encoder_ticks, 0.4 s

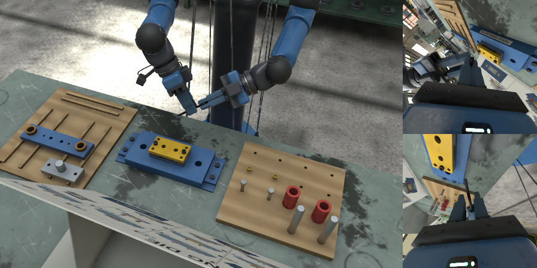R joints -11 -7 115 27 -92 -93, 411 -44 127, 15 50 -85, -92 -24 -30, 22. L joints -10 -18 108 61 -60 -34, 396 -11 133, 36 -83 -42, 59 55 -59, 5. Torso joints 825. Base. Camera 1111 138 842, -64 -14 -75, -22 98 1
1918,1964,3361,2359,1003,993,22,1937,1839,3282,2746,1364,1662,5,825,0,0,2048

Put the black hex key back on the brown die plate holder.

1917,1964,3361,2359,1005,993,0,1937,1838,3281,2747,1365,1661,0,825,0,0,2048
